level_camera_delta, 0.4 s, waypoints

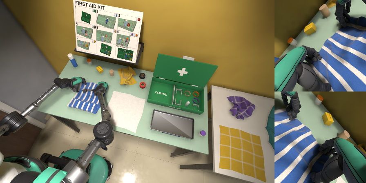R -239 1004 555, -1 100 2, -8 -2 100, 65, tips 15 8 125, 21 87 126, 4 88 125, -13 87 122, -28 90 109. L -414 1005 586, 1 100 2, -52 2 -86, 72, tips 15 -2 124, 21 -88 125, 4 -89 125, -13 -90 122, -27 -86 110. Base. Camera 1019, 5 87 48, 100 -5 0

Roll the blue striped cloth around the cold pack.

R499505497501500500480t501513499i500492500m500492500r500492500l500491501 L499505496500500500484t500492500i500509500m500508500r500508500l499501500 B500500500
